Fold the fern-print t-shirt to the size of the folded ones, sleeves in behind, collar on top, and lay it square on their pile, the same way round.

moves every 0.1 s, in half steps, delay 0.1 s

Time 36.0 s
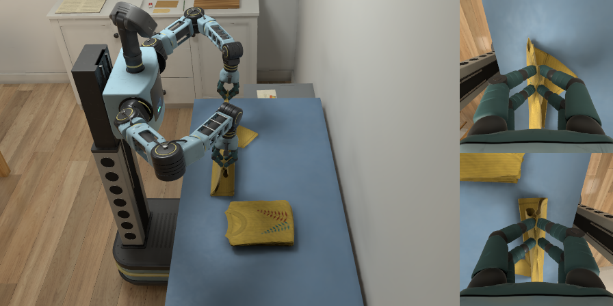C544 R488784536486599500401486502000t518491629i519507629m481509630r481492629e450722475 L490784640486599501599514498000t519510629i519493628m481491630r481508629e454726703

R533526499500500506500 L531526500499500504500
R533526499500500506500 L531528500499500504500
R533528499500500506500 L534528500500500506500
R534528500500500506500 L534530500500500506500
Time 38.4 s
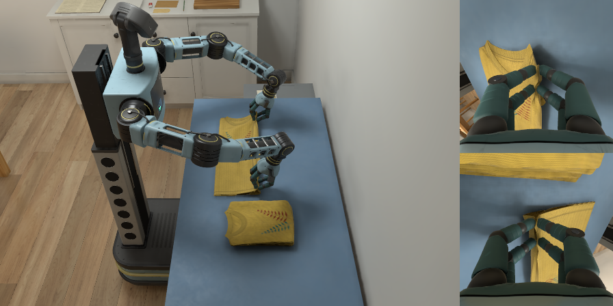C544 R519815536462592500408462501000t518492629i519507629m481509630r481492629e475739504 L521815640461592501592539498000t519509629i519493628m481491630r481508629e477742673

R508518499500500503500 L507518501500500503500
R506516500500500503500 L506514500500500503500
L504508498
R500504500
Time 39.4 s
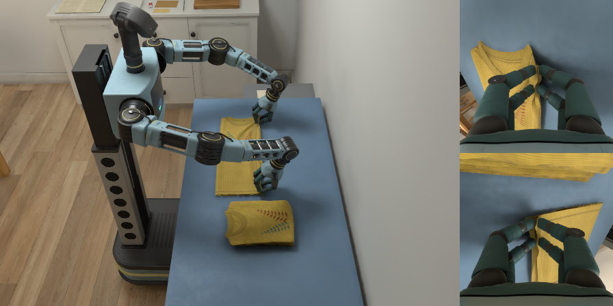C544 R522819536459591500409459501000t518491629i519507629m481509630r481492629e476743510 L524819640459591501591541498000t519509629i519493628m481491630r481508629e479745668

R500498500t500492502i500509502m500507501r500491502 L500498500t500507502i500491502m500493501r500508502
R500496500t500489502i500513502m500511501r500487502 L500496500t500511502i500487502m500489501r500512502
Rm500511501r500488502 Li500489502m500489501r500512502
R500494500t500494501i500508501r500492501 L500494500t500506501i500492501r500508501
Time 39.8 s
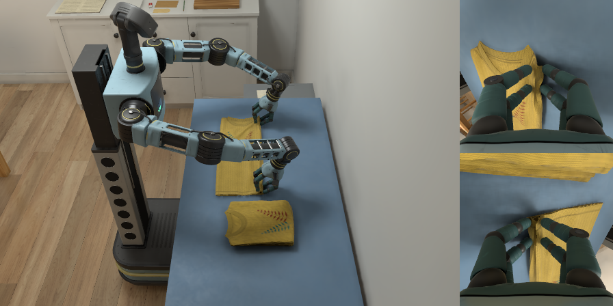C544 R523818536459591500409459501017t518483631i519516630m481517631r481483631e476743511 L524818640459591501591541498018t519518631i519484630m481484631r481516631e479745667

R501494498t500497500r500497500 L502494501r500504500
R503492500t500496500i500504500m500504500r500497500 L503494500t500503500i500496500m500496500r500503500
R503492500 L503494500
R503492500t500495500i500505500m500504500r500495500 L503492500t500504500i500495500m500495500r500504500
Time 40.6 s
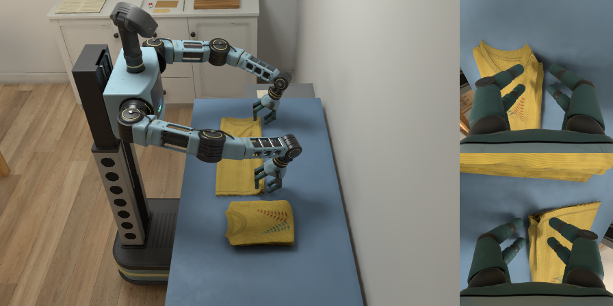C544 R525816536459591500409459501039t518472631i519527631m481527631r481473631e477743513 L527816640459591501591541498039t519527631i519473631m481472631r481527631e479745665

R506460500500500487500i500503500m500503500 L507460501500500487500i500497500
R506452500500500482500t500496500i500504500m500504500r500496500 L506452500501500483500t500504500i500496500m500496500r500504500
R504444498498500477500 L503444500501500477500r500503500
R500438500499500473500t500497500i500503500m500503500r500496500 L500438500499500473500t500503500i500497500m500497500r500503500e482452556
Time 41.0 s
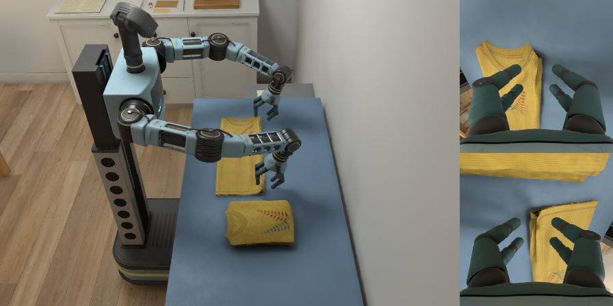C544 R527809536467594500406467501047t518468631i519531631m481531631r481469631e476738508 L529809640466594501594534498047t519532631i519469631m481469631r481531631e479740669

R494432500500500469500e474442441 L494434500499500470500
R489432501501500467500i500502500 L489432501499500467500i500498500
R484434500501500467500 L484434500500500466500m500499500r500501500
R486450498502500473500 L484448500498500472500
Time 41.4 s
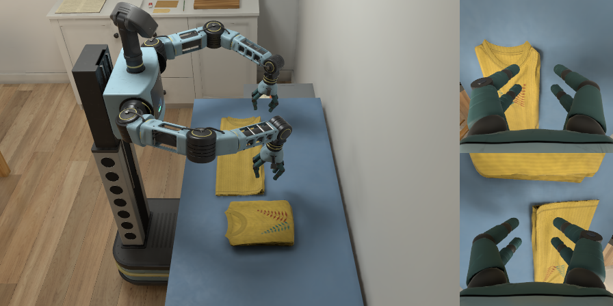C544 R526798536485599499401485501051t518466631i519533631m481533631r481466631e471728498 L528798640485599501599515498051t519534631i519467631m481467631r481533631e475732680

R490470499 L490470499
hold
L500498500500500500500
R500500500500500500500
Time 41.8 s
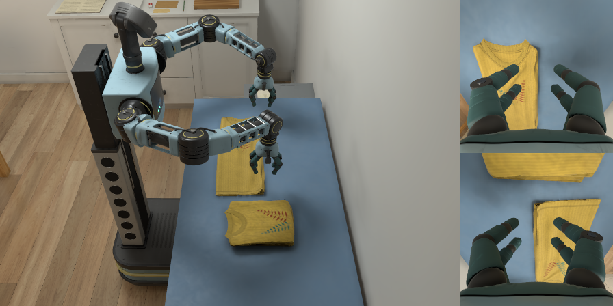C544 R525793536495600500400495501052t518466631i519534631m481533631r481466631e467724491 L527793640495600500600505498052t519534631i519466631m481466631r481534631e470728687

hold
R493500505498504499500 L495500496500504500500
R486504514498512499500 L495504488500510500500
R481508523500520500500 L494508479500518500500
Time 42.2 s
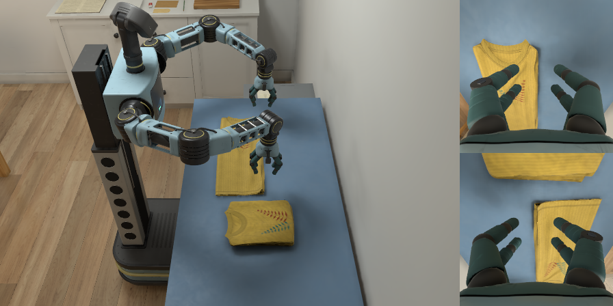C544 R525793536495600500400495502052t518466631i519534631m481533631r481466631e467724491 L527793639494600500600506498052t519534631i519466631m481466631r481534631e470728686

R476510529500524500500 L495510472498524499500
R472512534500528500500 L493512468498530499500
R468512538498532499500 L493512465498532499500
R465514541498534499500 L492514462498534499500
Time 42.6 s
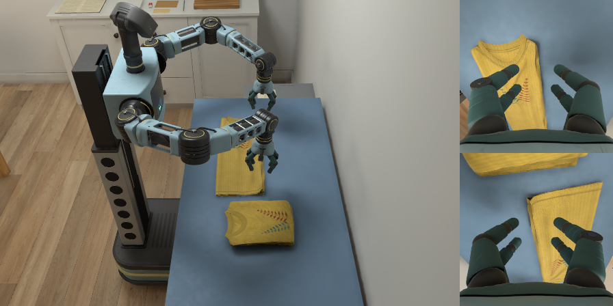C544 R521795541495600500402495517052t518466631i519534631m481533631r481466631e467724492 L527795634495600501598505482052t519534631i519466631m481466631r481534631e472729684

R464514546500536500500 L492514460498536499500
R463516547500538500500 L492516457498540499500
R462518549500542500500 L492518457498542499500
R460518550498542499500 L492518454498542499500
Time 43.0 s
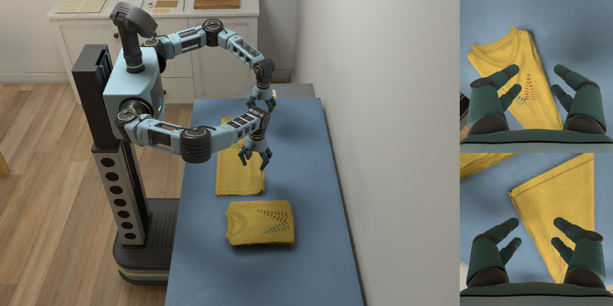C544 R515798549496600500408496539052t518466631i519534631m481533631r481466631e468724493 L526798627495600501592505461052t519534631i519466631m481466631r481534631e474730681

R458518553498544499500 L490518453498542499500
R457518555498544499500 L491518451498544499500
R457518555501546498500 L491520451498546499500
R457520555501546498500 L491520451498546499500
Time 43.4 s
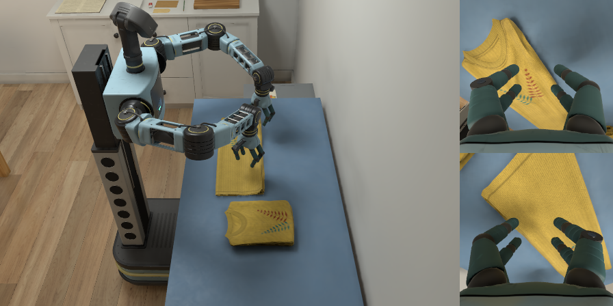C544 R509801559497600500421497562052t518466631i519534631m481533631r481466631e470724496 L524801619496600502578504438052t519534631i519466631m481466631r481534631e476732676

R457520555500546500500 L491518451497546497500
R457520555498546499500 L490518450497546497500
R457518555498546499500e518500538 L490518450497546497500
R457518555498544499500e516496540 L491518451498544499500
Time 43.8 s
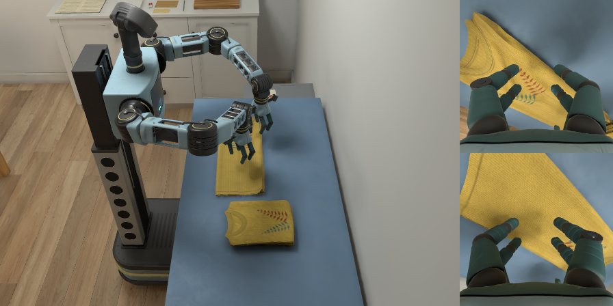C544 R502805568498600500441498581052t518466631i519534631m481533631r481466631e473724501 L523805610498600501558503419052t519534631i519466631m481466631r481534631e479734670

R458518553500544500500 L490518453498542499500
R459518552501542498500 L492518454498542499500
R460516550501542498500 L490518455498540499500
R461516546498540499500 L493516458498538499500
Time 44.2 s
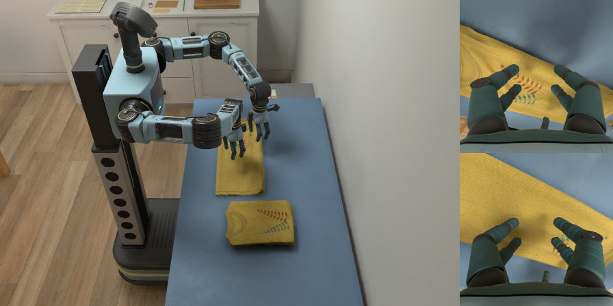C544 R495808578499600500464499593052t518466631i519534631m481533631r481466631e476724508 L522808602498600501535502406052t519534631i519466631m481466631r481534631e480736664

R466516544498538499500 L492516460498536499500
R469514540500532500500 L493514465498532499500
R474510531500524500500 L493510474498526499500
R450508541502508510500e498434574 L495506481498520499500
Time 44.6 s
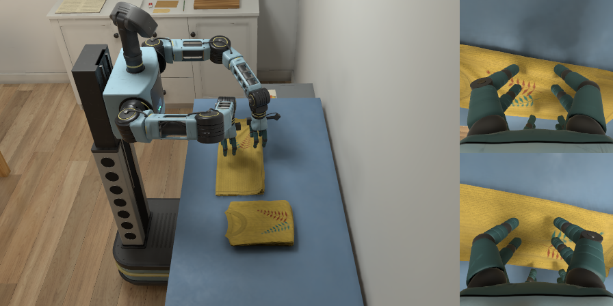C544 R489811585499600500485500599052t518466631i519534631m481533631r481466631e478725515 L521811595499600501515501401052t519534631i519466631m481466631r481534631e481738658

R459510531500508506500e465340645 L497504482498516499500
R489506517500520497500e437320672 L494506482498516499500
R513502506498530490500e438380633 L494506482498518499500
R513498506499524492500e462450570 L494506485498516499500
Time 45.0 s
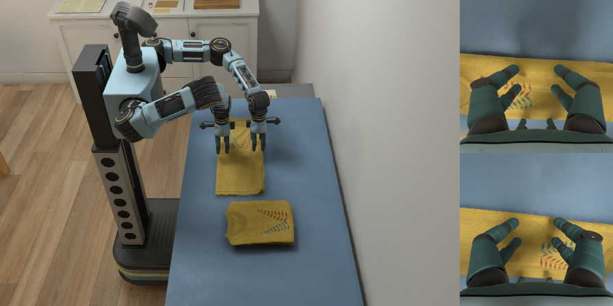C544 R484813590497600500493500600052t518466631i519534631m481534631r481466631e474706535 L521812592499600500504500400052t519534631i519466631m481466631r481534631e482739656

R503500503e487488528 L497504487
hold
hold
hold
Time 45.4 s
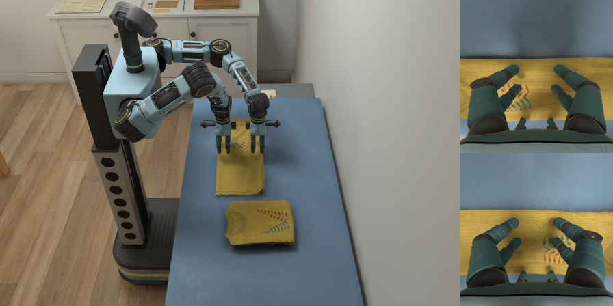C544 R485813590500600500501500600052t518466631i519534631m481534631r481466631e469699544 L520813590499600500498500400052t519534631i519466631m481466631r481534631e482739654

R496506502 L497504500
R499514502 L497512500501500498500
R499518502 L497518500
R500520500501502498500 L497520500
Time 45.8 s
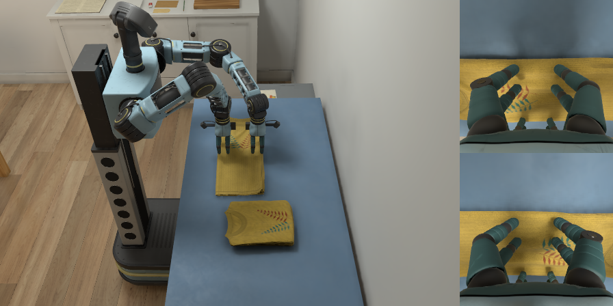C544 R485814591500600500501500600052t518466631i519534631m481534631r481466631e469700545 L520814590500600500498500400052t519534631i519466631m481466631r481534631e482740654

R499520502 L497520500
R499518502 L496518499
R499512502 L496512499
hold
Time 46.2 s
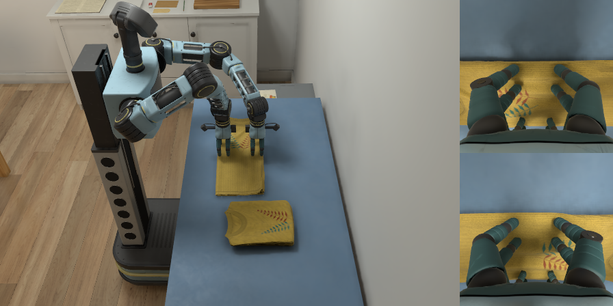C544 R485818591500600500502500600052t518466631i519534631m481534631r481466631e470702547 L520818591500600501498501400052t519534631i519466631m481466631r481534631e482741653

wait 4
R498500499
hold
hold
R498500499 L498500499
R498502499 L498502499
R498504499 L498506499
